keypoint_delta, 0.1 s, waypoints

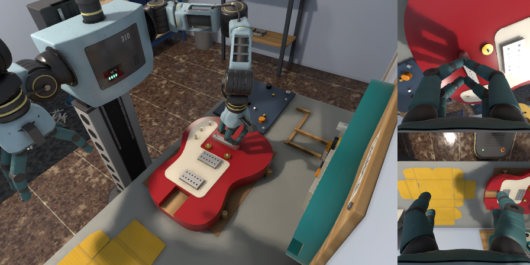R -305 363 298, 0 100 0, 60 0 80, 112, tips 19 -66 131, 19 66 131, -19 66 131, -19 -66 131. L 69 602 576, -4 100 7, -87 0 -49, 2, tips 18 10 130, 19 -8 131, -19 -5 130, -19 6 130. Base. Camera 684, -5 71 71, 100 7 0

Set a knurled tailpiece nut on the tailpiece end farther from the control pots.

R501500500499500500499500500t500500500i500500500m500500500r500500500 L507502500526500520518500480t500491496i500513494m500511494r500489495 B500500500
